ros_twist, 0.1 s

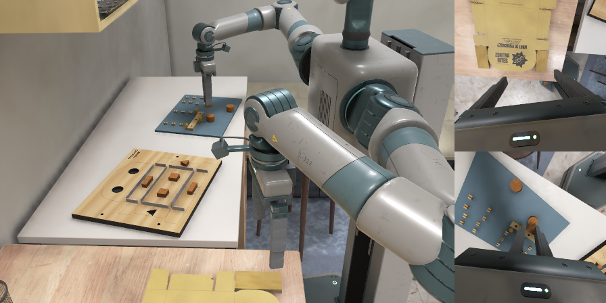R 363 -574 96, 0 -1 -100, -11 99 -1, 23. L 355 364 207, 0 0 -100, 0 -100 0, 128. Base. Camera 516 980 761, -12 -86 -50, -99 16 -3

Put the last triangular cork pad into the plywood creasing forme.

right_twist: {linear: {x: 0.088, y: 0.221, z: -0.003}, angular: {x: -0.04, y: 0.00, z: 0.41}}
right_gripper: {position: 0.000}
left_twist: {linear: {x: 0.000, y: 0.000, z: 0.000}, angular: {x: 0.00, y: 0.00, z: 0.00}}
left_gripper: {position: 0.128}
cmd_vel: {linear: {x: 0.000, y: 0.000}, angular: {z: 0.00}}
